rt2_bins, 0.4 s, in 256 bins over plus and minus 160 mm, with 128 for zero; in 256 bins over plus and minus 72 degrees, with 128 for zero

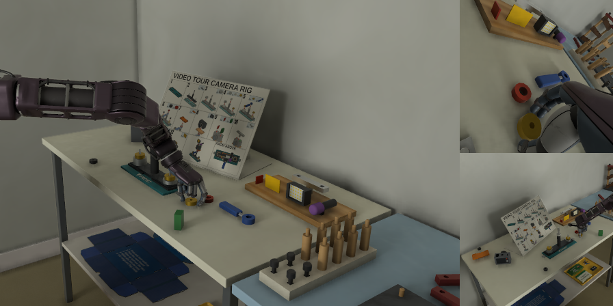R 525 -372 13, 0 0 -100, 28 -96 0, 39, tips 13 14 104, 20 66 105, 5 67 105, -9 34 56, -18 33 50. Base. Camera -463 -1249 636, 75 57 -34, 61 -79 3

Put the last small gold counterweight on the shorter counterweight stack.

0 128 128 128 128 128 128 164 128 134 128 128 122 128 128 122 128 128 128 128 128 128 128 128 128 128
